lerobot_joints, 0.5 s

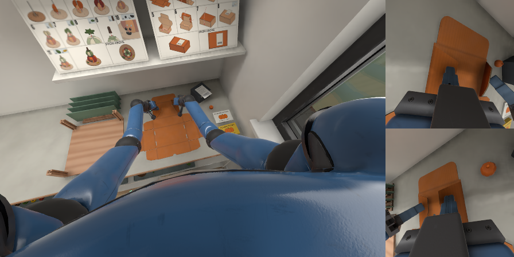R joints -12 28 55 19 -42 10, 715 -30 51, 61 35 -71, 2 -91 -42, 0. L joints -2 35 42 26 -53 -2, 715 115 25, 43 -37 -83, 3 -91 42, 0. Torso joints 724. Base. Camera 88 -14 830, 44 -11 -89, -23 -97 0
{"right_j1.pos": -12.1, "right_j2.pos": 27.8, "right_j3.pos": 55.2, "right_j4.pos": 18.7, "right_j5.pos": -41.5, "right_j6.pos": 9.9, "right_grip.pos": 0, "left_j1.pos": -2.0, "left_j2.pos": 35.1, "left_j3.pos": 42.4, "left_j4.pos": 26.3, "left_j5.pos": -52.6, "left_j6.pos": -2.1, "left_grip.pos": 0, "t1.pos": 724.4, "forward.pos": 0.0, "left.pos": 0.0, "turn_left.pos": 0.0}

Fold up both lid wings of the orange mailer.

{"right_j1.pos": -15.1, "right_j2.pos": 31.8, "right_j3.pos": 42.7, "right_j4.pos": 19.4, "right_j5.pos": -32.7, "right_j6.pos": 9.8, "right_grip.pos": 5, "left_j1.pos": -1.9, "left_j2.pos": 32.2, "left_j3.pos": 55.2, "left_j4.pos": 23.1, "left_j5.pos": -63.0, "left_j6.pos": 2.9, "left_grip.pos": 0, "t1.pos": 724.2, "forward.pos": 0.0, "left.pos": -0.2, "turn_left.pos": -0.1}
